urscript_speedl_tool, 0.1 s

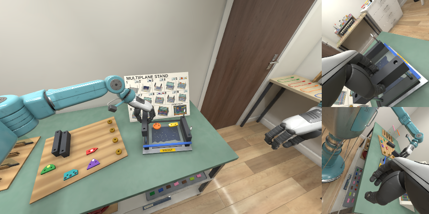R 390 324 203, 0 100 0, -100 0 4, 26, tips 16 26 125, 24 67 126, 6 68 126. L -75 398 380, -1 100 1, -99 -1 -10, 19, tips 15 -27 124, 23 -60 125, 6 -61 125. Base. Head 4 39. Camera 556, 0 63 77, 100 0 0

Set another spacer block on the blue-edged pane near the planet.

speedl(in_tool([0.000, 0.000, 0.000, 0.00, 0.00, 0.00]), a=5) # right
rq_move(185) # right
set_thumb([0.000, 0.000, 0.000]) # right
set_index([0.000, 0.000, 0.000]) # right
set_middle([0.000, 0.000, 0.000]) # right
speedl(in_tool([-0.005, -0.001, 0.094, 0.00, 0.00, 0.00]), a=5) # left
rq_move(245) # left
set_thumb([0.000, 0.000, 0.000]) # left
set_index([0.000, 0.000, 0.000]) # left
set_middle([0.000, 0.000, 0.000]) # left
set_base([0.000, 0.000, 0.00])
set_head([0.00, 0.00])
